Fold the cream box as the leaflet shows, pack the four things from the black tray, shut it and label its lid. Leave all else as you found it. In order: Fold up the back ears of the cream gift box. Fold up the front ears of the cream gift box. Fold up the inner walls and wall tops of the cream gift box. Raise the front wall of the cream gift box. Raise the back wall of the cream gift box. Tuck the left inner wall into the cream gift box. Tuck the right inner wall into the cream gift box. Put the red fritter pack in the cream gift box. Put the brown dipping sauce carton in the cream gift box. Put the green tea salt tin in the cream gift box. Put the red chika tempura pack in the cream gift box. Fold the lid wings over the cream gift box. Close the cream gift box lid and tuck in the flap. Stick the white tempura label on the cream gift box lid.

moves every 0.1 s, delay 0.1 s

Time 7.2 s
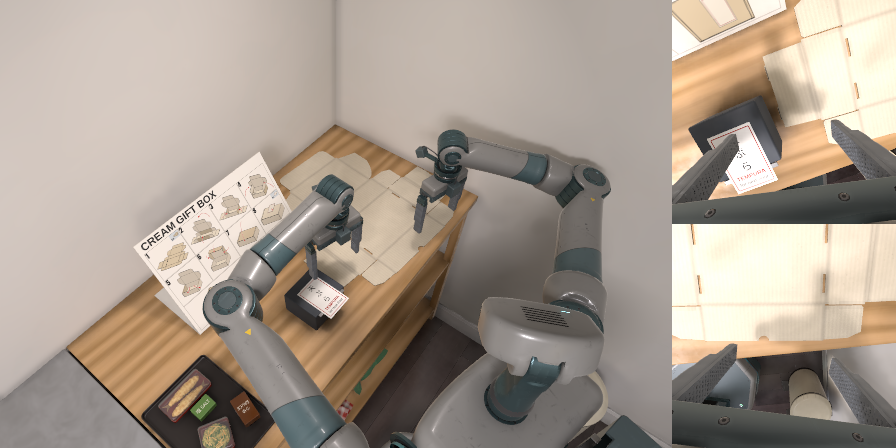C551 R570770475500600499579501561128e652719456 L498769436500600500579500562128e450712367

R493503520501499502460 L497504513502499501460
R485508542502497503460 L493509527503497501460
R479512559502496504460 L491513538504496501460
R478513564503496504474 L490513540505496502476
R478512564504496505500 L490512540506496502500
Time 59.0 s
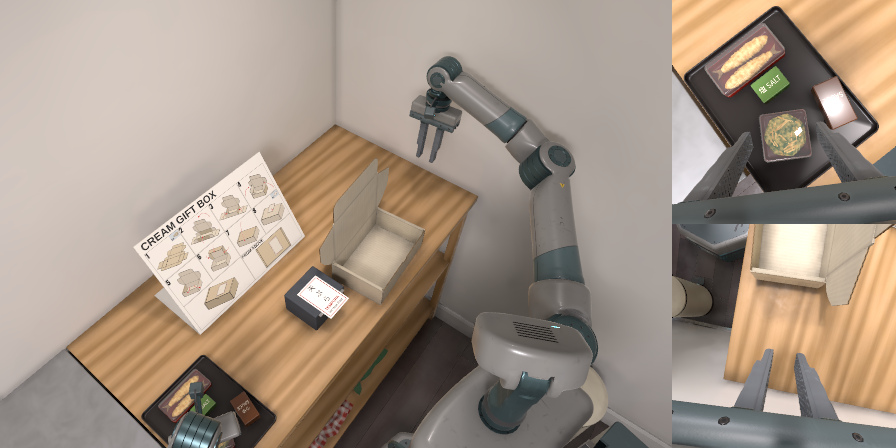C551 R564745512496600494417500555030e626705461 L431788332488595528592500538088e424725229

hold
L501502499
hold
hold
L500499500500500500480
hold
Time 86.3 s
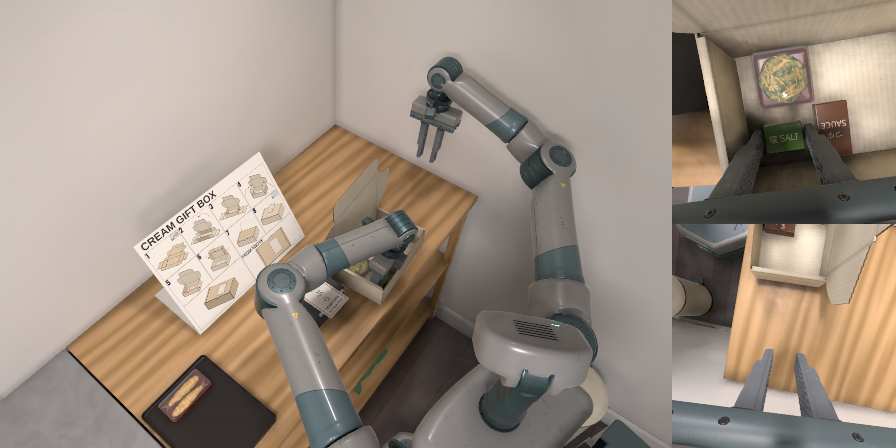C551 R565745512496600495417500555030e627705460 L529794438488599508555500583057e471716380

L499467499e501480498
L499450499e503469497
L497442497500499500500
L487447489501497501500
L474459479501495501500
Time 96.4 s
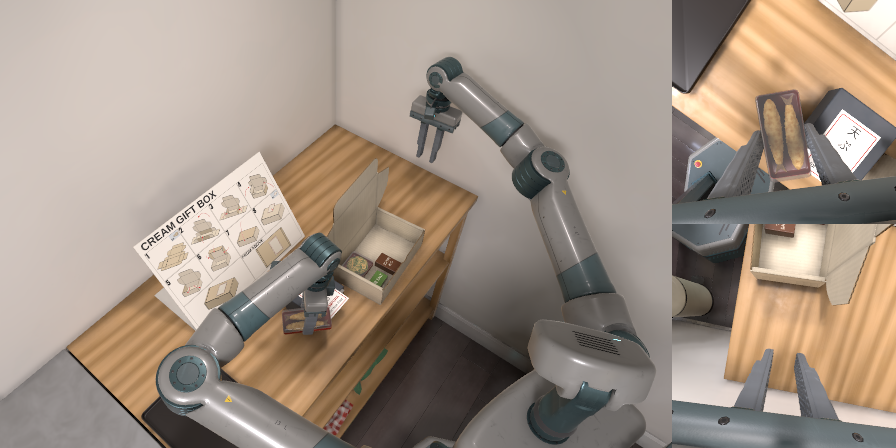C551 R565745512496600495417500556030e619701452 L484768395485599498492500600057e440701330

L547499550501527499500
L545501552501527500500
L543502553500525500500
L542502554501522500500e542505546
L541501555501518500500e545505544
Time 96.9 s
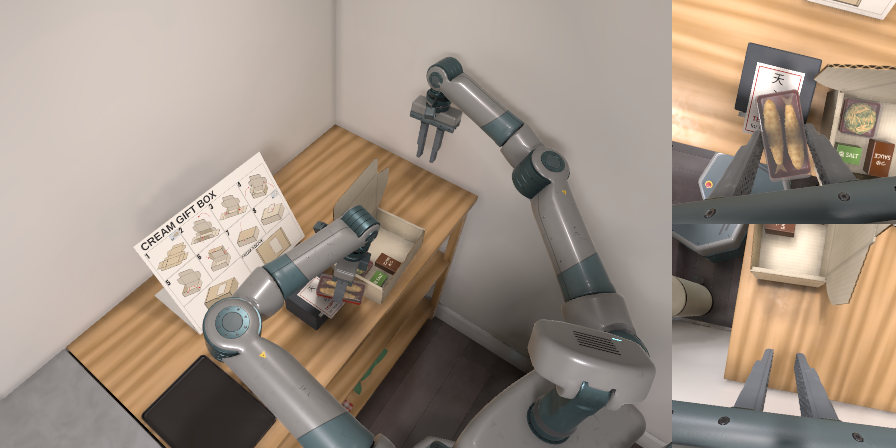C551 R565745512496600495417500556030e619701452 L504768417486599503530501595057e455701353

L540501555501513500500e548505542
L539502555501509500500e552507541
L538502555501506500500e555507538
L537502555501505500500
L537501555502504500500
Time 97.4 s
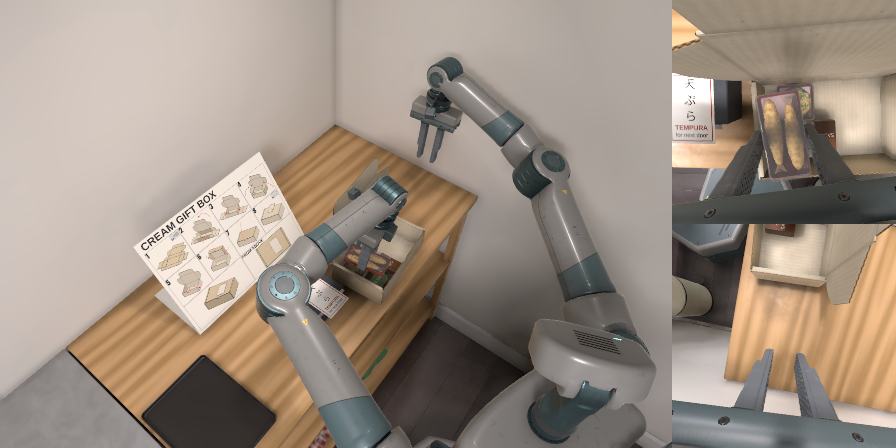C551 R565745512496600495417500556030e619701452 L520769440487599505548501588057e477703372

L537501555502504500500
L535501554502504500500
L530501545501503500500
L518501528501502500500
L507499511
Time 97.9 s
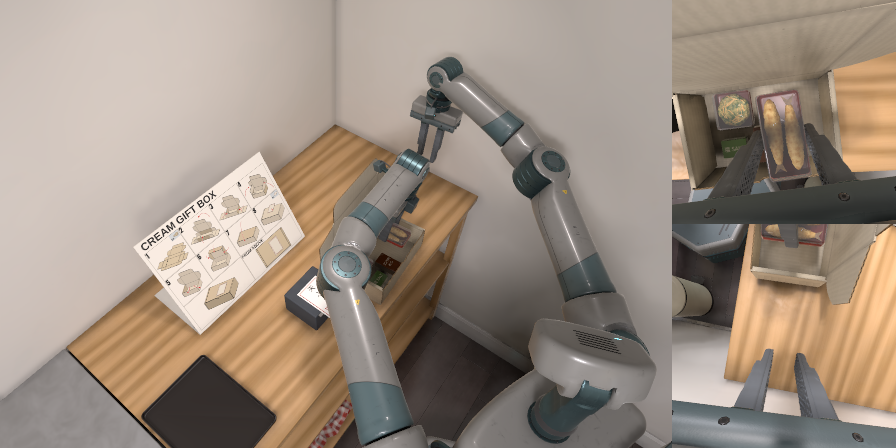C551 R565745512496600495417500556030e619701452 L537771466488599506555501584057e506708386

hold
hold
hold
L500499499501500500500
L500500499
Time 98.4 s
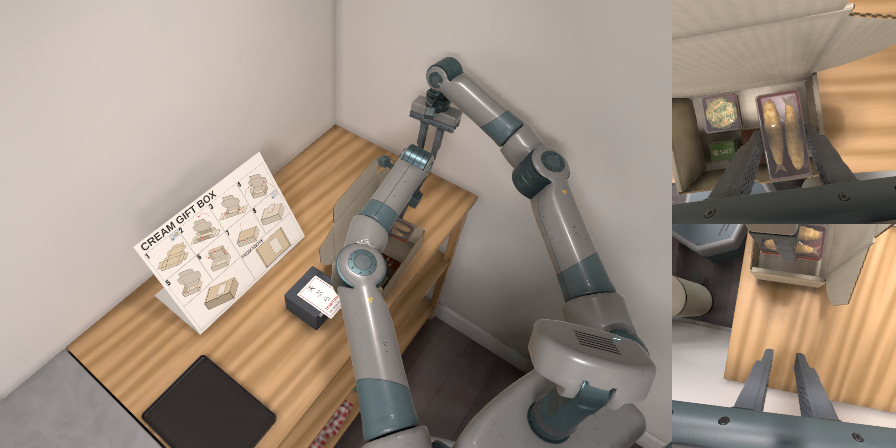C551 R564745512496600495417500556030e619701452 L539771469488599507555500583057e511709387

L499514498
L499531497e497519502
L500544496500499500500e498524503
L500547496
L500540497
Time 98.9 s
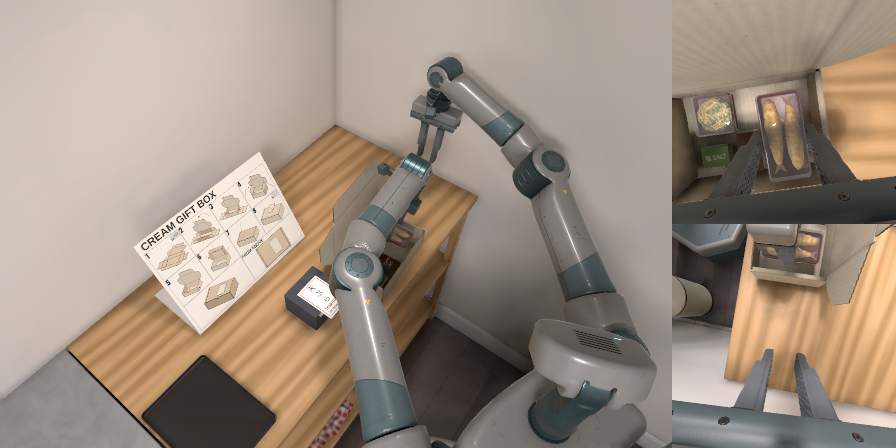C551 R565745512496600495417500556030e619701452 L539779469488599508555500584057e509713387

L500532498
L500520498
hold
hold
hold
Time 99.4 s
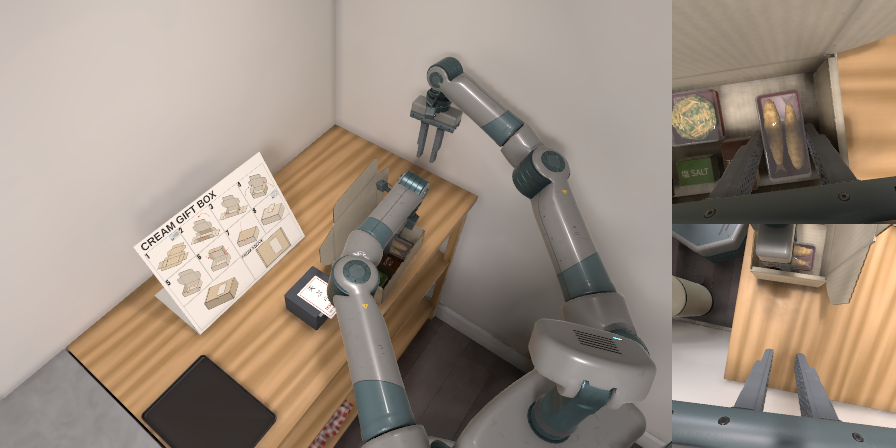C551 R565745512496600494417500556030e619701452 L539793469488599507555500584057e509720388

L499500498500500500508
hold
hold
hold
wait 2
L500494499
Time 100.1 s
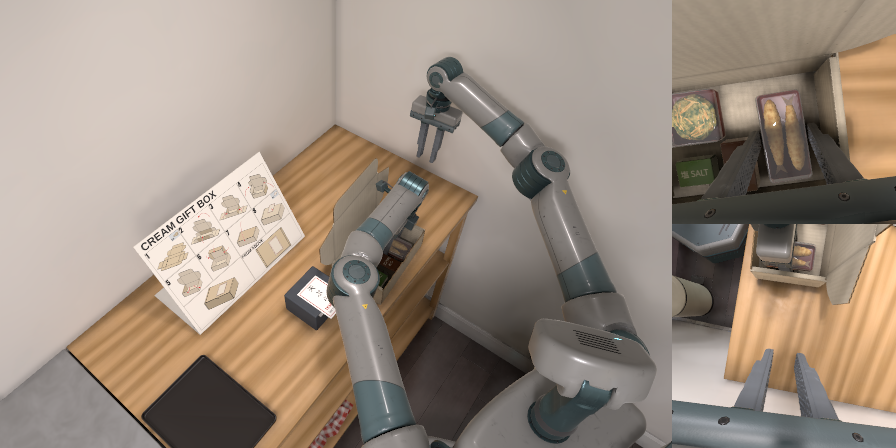C551 R565745512496600494417500556030e619701452 L539793469488599507555500584065e508721388

L500483499
L500470498
L500460498
L500454498e508476499
L500450498e510474499
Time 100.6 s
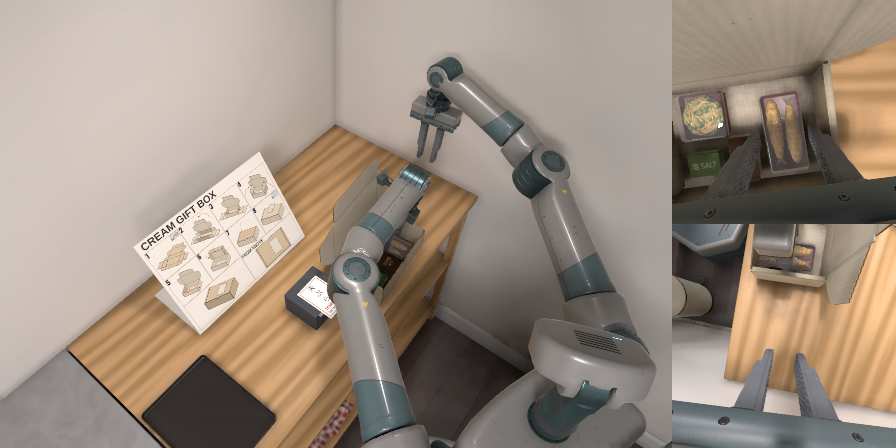C551 R565745512496600494417500556030e619701452 L539785469488599508555500584065e509716387

R497498497 L496452491500502500500e499474497
R489497494 L487462474499507499500e470476488
R481496491501500499500 L477472457499511499500
R475495489 L470478446498514498500
R474495488502499499500 L468479441498515498500
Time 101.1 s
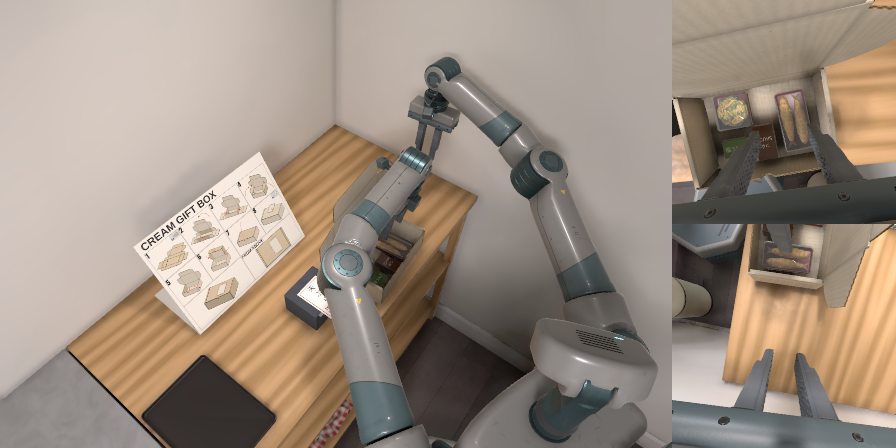C551 R563744512496600494417500556030e616701451 L537768465488599508558501581065e500704383

R475495489502499499500 L469480440497516499500
R476496489 L469479441496517499500e445489466
R475495489502500499500 L468476444496520499500
R475495489 L465472450496525499500
R474495489502500499500 L465470461496531499500
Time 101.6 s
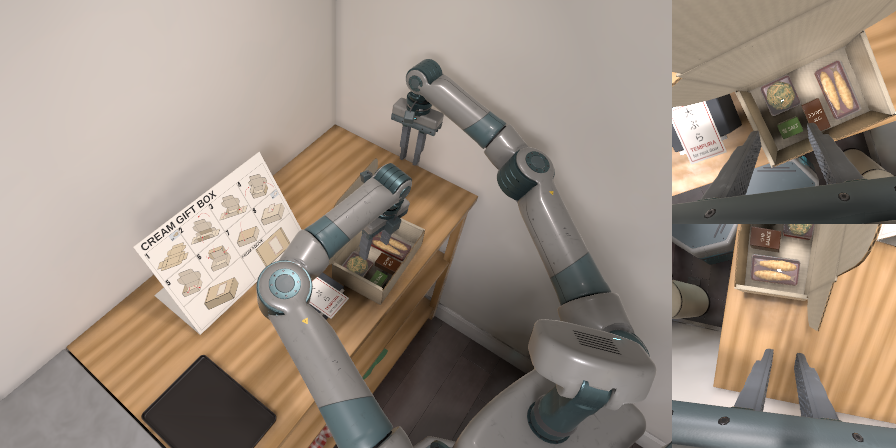C551 R551743507498600497417500555030e608699449 L523758438492599507578501563065e473698368

R475496489 L465468473496535499500
R478499490 L468467485496538499500
R481503491501500500500 L470468493496539499500
R483505492501499499500 L471473499496539500500e496487490
R484506492 L470480504496539500500e499485492
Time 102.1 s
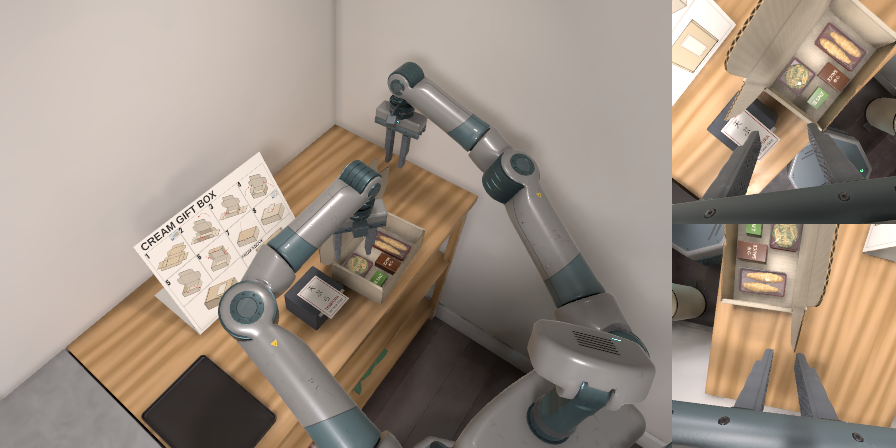C551 R541742503499600498417500555030e599699446 L509746427497600506598502522065e461696357

R486507493501500499500 L468488510497539500500
R489509494501500500500 L468497514498538500500
R494513496 L470510516498535500500
R498516498 L476521515498529500500
R501517498 L485531509499518500500
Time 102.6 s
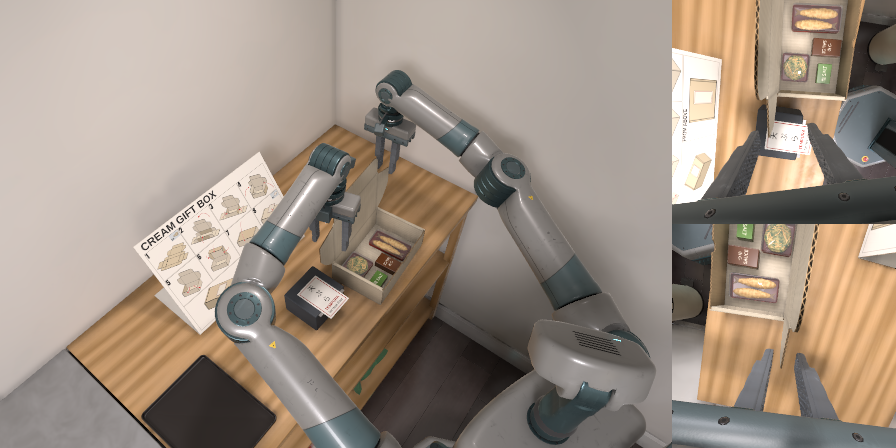C551 R534746501500600500416500555030e595701445 L494740431500600501591500460065e460694356

R502515497 L494534503
R501510497 L498524500
L500511499
R501500498
hold
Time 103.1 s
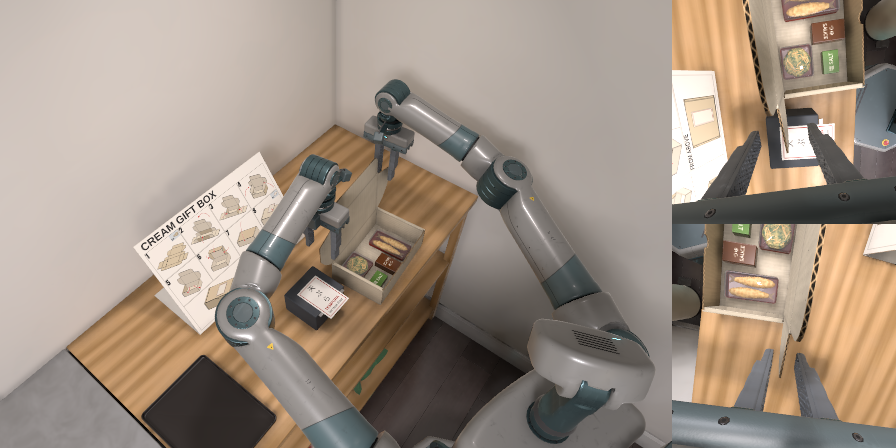C551 R534752501500600500416500554030e598704447 L490752434500600500584500446065e459702357

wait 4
L500499498
hold
hold
hold
R501499498500500500470 L500499499500501500460
L500499499500501500460
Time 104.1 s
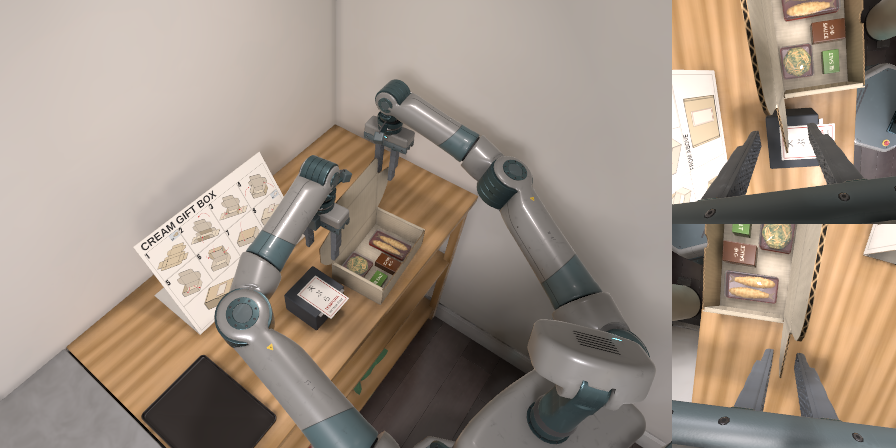C551 R534752501500600500416500555030e598704447 L490752434500600500584500446065e459702357

L501499499500500500460
L501500499500500501474
hold
hold
hold
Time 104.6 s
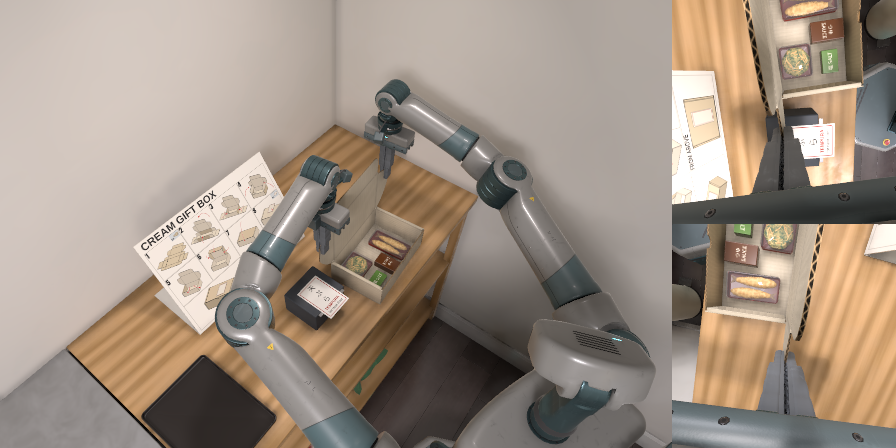C551 R535752501500600500416500554002e598704447 L491752434500600500584500445002e459702357

hold
R501499497501504500500 L502500498500496500500e502498501
R506499493501516500500e511499503 L508500495500484500500e502496500
R511499488501528500500e521500507 L514500493500471500500
R514499485500536500500e524501508 L518499493500464500500
R513499483500539500500e522501507 L519499495500461500500
